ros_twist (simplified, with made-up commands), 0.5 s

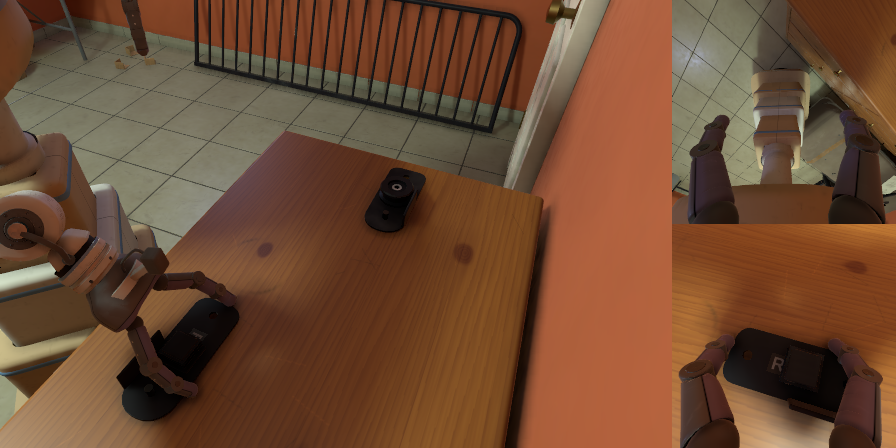R 270 -470 14, 58 -36 -73, -53 -85 1, 112, tips 0 -67 146, 0 61 147. L 282 -36 240, 0 0 -100, 0 -100 0, 126, tips 0 75 146, 0 -74 147. Camera 308 -800 509, 27 66 -70, 93 -36 1

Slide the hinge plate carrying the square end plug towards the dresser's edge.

right_twist: {linear: {x: 0.032, y: -0.007, z: 0.044}, angular: {x: 0.00, y: 0.00, z: 0.00}}
right_gripper: {position: 0.119}
right_thumb: {thumb_x: 0.000, thumb_y: -0.009, thumb_z: 0.000}
right_index: {index_x: 0.000, index_y: 0.012, index_z: 0.000}
left_twist: {linear: {x: 0.000, y: -0.001, z: 0.000}, angular: {x: 0.00, y: 0.00, z: 0.00}}
left_gripper: {position: 0.126}
left_thumb: {thumb_x: 0.000, thumb_y: 0.000, thumb_z: 0.000}
left_index: {index_x: 0.000, index_y: 0.000, index_z: 0.000}
